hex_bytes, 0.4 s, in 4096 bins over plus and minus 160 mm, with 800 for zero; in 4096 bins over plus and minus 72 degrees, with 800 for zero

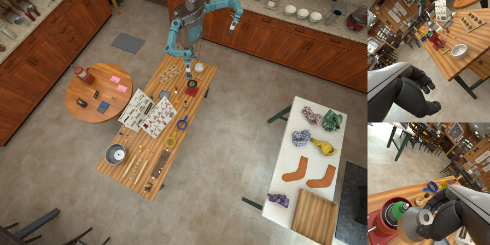R 6 1463 1048, 0 100 1, -4 1 -100, 32, tips 15 24 124, 23 71 125, 6 72 125. L 505 1425 1576, 0 100 0, 39 0 92, 28, tips 15 -26 124, 24 -68 125, 6 -68 125. Base. Camera 1762, -3 95 31, 100 3 0

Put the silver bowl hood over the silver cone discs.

A17A147AF7F5804747D268088957E27F77B77F28007B87E9800800800800800800B69800800800800800800800800800800800800
